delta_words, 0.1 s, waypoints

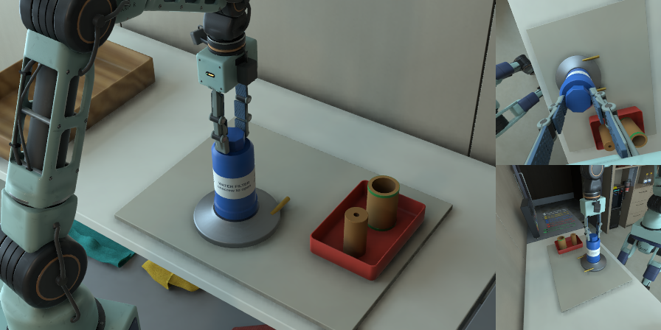R -63 897 1189, -1 100 0, 59 0 81, 46. Base. Camera 1116, -2 63 77, 100 4 0

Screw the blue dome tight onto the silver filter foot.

R left 1 away 1 tipnear 1 cw 16 close 8 B500500500
